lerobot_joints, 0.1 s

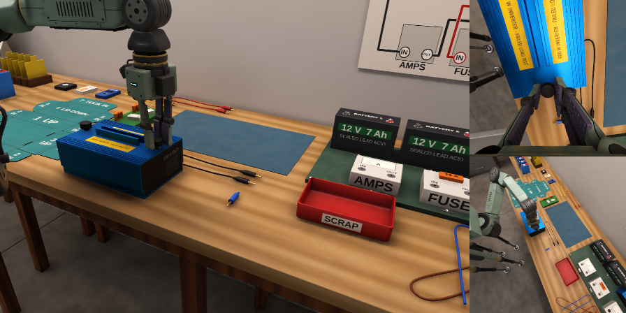R joints -54 115 67 127 56 92 -158, 537 -106 909, 0 1 -100, 98 -19 0, 24. Torso joints 542. Base. Camera 9 -541 1209, 80 39 -45, 45 -89 3
{"j1.pos": -53.9, "j2.pos": 114.8, "j3.pos": 66.7, "j4.pos": 127.5, "j5.pos": 56.5, "j6.pos": 92.0, "j7.pos": -158.2, "grip.pos": 20, "t1.pos": 542.4, "forward.pos": 0.0, "left.pos": 0.0, "turn_left.pos": 0.0}

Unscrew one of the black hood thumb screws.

{"j1.pos": -52.6, "j2.pos": 112.3, "j3.pos": 65.7, "j4.pos": 127.5, "j5.pos": 57.7, "j6.pos": 94.4, "j7.pos": -146.9, "grip.pos": 32, "t1.pos": 542.4, "forward.pos": -0.1, "left.pos": 0.0, "turn_left.pos": 0.0}
